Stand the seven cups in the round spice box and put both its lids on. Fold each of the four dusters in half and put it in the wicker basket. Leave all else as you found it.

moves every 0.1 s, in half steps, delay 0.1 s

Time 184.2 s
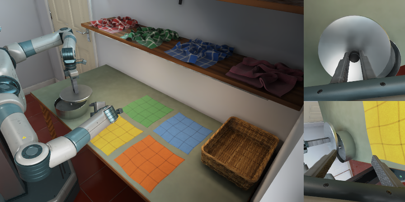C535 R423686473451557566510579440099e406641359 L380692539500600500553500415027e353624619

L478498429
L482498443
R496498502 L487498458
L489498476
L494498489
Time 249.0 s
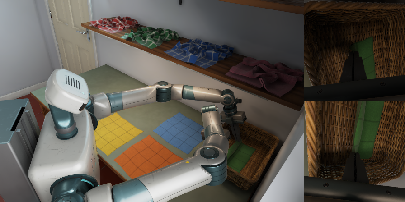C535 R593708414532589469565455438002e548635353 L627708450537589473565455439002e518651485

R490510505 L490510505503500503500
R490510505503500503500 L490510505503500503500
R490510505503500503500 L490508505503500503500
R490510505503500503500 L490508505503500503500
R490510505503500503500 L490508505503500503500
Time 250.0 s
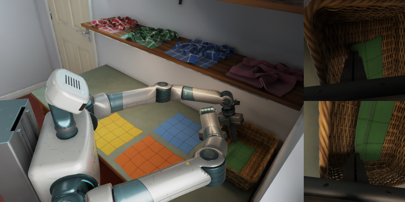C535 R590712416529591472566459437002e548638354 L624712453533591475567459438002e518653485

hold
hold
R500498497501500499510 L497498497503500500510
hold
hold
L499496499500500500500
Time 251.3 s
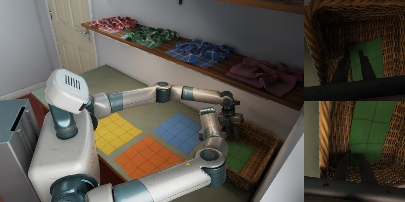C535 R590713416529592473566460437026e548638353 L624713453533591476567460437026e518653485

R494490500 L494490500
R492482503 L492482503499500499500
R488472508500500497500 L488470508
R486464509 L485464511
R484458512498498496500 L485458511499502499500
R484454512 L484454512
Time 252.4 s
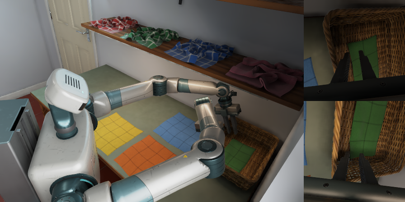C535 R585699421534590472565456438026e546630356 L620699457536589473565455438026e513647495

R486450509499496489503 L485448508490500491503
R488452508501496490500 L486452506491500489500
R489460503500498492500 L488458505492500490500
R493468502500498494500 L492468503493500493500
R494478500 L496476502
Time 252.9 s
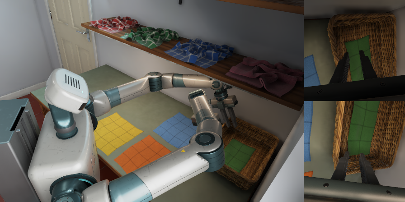C535 R583689423541587473564451440029e544623357 L617689460543584467561446442029e507646503

R497486500500500497500 L497486500497500497500
hold
hold
hold
hold
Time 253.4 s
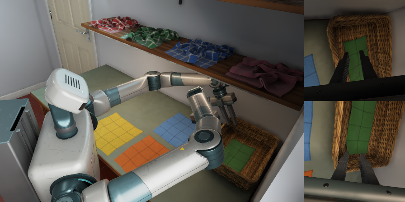C535 R583686424543586473563450441029e543621357 L617687460544583465560444443029e505646504

R489490503504498501500 L490490505497502497500
R479482511508496500505 L481482512496502496505
R467472522514494499500 L467474524491502492500e464504540
R459470530518494500508 L456470531490502491504
R448478537520494505500 L447476538490502493500
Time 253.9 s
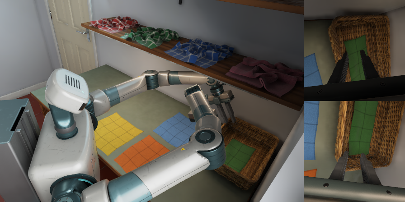C535 R580684426544587477564452440034e543620356 L615685462546581463559441444034e502646508

R441490541519496509505 L441486541494502497505
R436504544518498513500 L434502546500502506500
R430514547515500519505 L430512547506504511505
R427520548515502522500 L427520548509504517500
R429524549514502523500 L429524546511504518503
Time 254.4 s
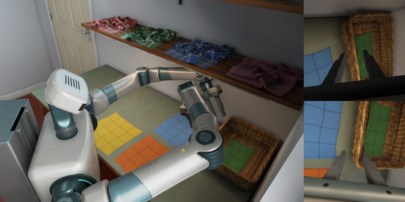C535 R566683436537593491569467435049e543620356 L601683473545580460558440444048e490648519

R433526544512502522500 L433526544514502518500
R436528544510502522504 L436526542517502520500
R438528541507502519500 L441528538518500522500e492480506
R440528540505500518500 L442528537521500524503e500480500
R444530538505500518500 L445530537522500523500
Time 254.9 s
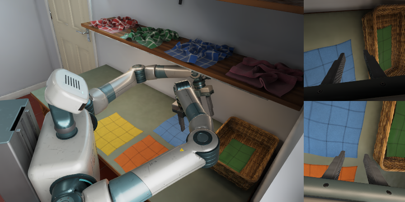C535 R552689446521598497572483432053e542626362 L587689482532589469565455438054e484646523

R444532538504500520503 L448530534524500524500
R448534537504502520500 L452532532524500524500
R451536534502502518500 L456536528524500524500
R456542528502502515500 L460542526524500524500
R462546525502500513500 L463544523522500523500
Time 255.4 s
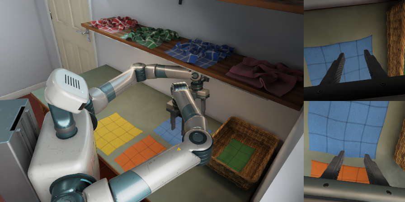C535 R541697454507600500573494431056e540633369 L577697490516598485571478433054e485643523

R468548520502500510500 L470546521521500522500
R477546517502500507500 L475544515518500519500
R482538511500500506500 L482538511514500515500
R488528505 L486528506509500511500
R493514502 L492514503506500505500
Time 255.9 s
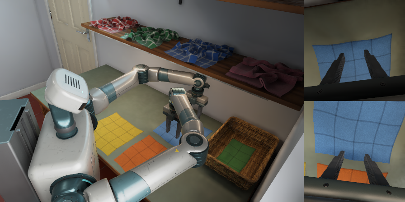C535 R536707459501600500573499431056e539640373 L571707494502600498572497431054e489644520

hold
hold
R499498499
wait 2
R499502499 L499502499
R499508499 L499508499
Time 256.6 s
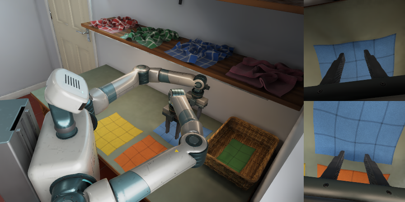C535 R535708459501600500573500431056e538642374 L571708494500600500572500431054e489645520

R499514499 L499516499
R500520497 L500520497e507508495
R498522496501500501500 L498522496e507504495
R498524496 L498522496e506510497
R497522497 L498520496e506514497
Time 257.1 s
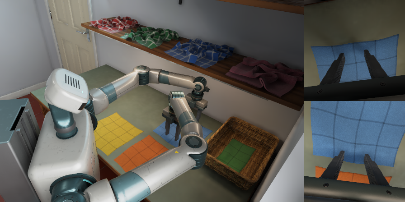C535 R535712459500600500573500431056e539644374 L571713494500600500572500431054e490646520

R499520499 L499518499e506514497
R499516499 L499516499
R499510499 L499510499
R499504499
L499500499
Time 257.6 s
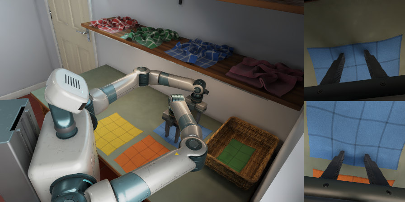C535 R535716459500600500573500431056e539647373 L571716494500600500572500431054e489648520

hold
hold
R500500497 L500498497
R500502497 L500502497
R500504497 L498504496
R497504497 L497506497
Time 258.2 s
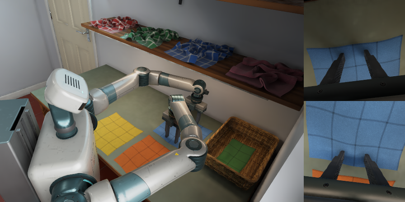C535 R535717459500600501573501431055e539647373 L571717494500600500572500431054e490648520

R497506497 L499506499
hold
hold
hold
R499504499499500501494 L497506497499498501495
hold
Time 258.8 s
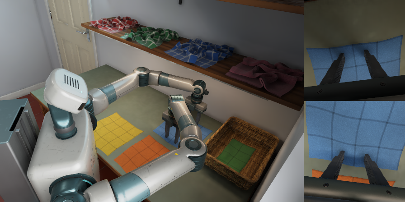C535 R535717459500600501573500431055e539647374 L571717494500600500572500431054e490648520

L499504499
L499504499500500500500
R499504499500500500493 L499504499500500500493
hold
hold
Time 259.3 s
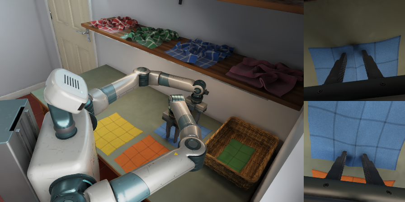C535 R535717459500600500573500431043e538647374 L571717494500600500573500431043e490649519

hold
R497504497501500499494 L499504499500500500494
hold
hold
hold
R499504499499500501493 L499504499500500500493
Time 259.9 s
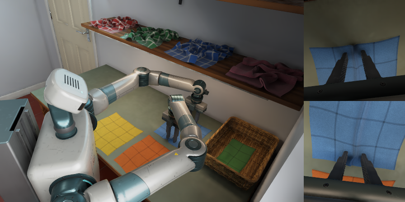C535 R535717459500600500573500431037e539647374 L571717494500600500573500431037e490649519

hold
hold
hold
R499504499501500499493 L499504499500500500493
hold
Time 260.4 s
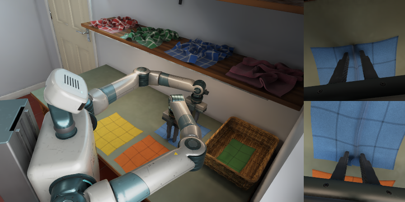C535 R535717459500600500573500431031e538647374 L571717494500600500573500431031e490649519

hold
hold
R499506499500500500494 L497506497499500501494
hold
R498504496 L499504499
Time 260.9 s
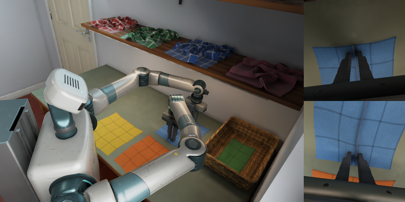C535 R535717459500600500573500431019e538647374 L571717494500600500573500431018e490649520

hold
R500504497500500500493 L499504499500500500493
hold
hold
hold
